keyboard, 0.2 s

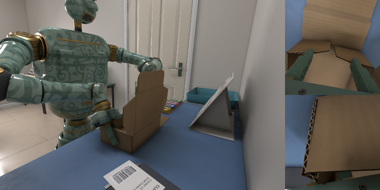R -92 296 470, 46 80 -40, 51 13 85, 15. L 25 245 674, 1 100 -1, 84 -2 -54, 69. Base. Camera 328, 0 24 97, 100 -2 0

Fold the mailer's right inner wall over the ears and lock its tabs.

R> x14
